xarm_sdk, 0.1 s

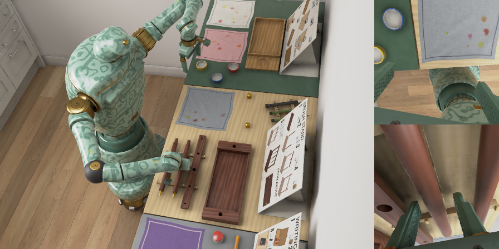R 542 -153 27, -15 48 -87, -95 -30 0, 46. L 388 244 242, 0 0 -100, 0 -100 0, 110. Base. Camera 1230 -902 1627, -39 47 -79, 85 51 -12
right.set_servo_cartesian([542.5, -152.9, 26.9, -179.9, 30.0, -72.7])
right.set_gripper_position(353)
left.set_servo_cartesian([388.5, 243.6, 241.9, 180.0, 0.0, 0.1])
left.set_gripper_position(850)
base.move(0.0, 0.0, 0.0)

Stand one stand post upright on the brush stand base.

right.set_servo_cartesian([541.9, -152.7, 21.9, -179.8, 29.9, -72.7])
left.set_servo_cartesian([388.3, 243.6, 241.8, 180.0, 0.0, 0.1])
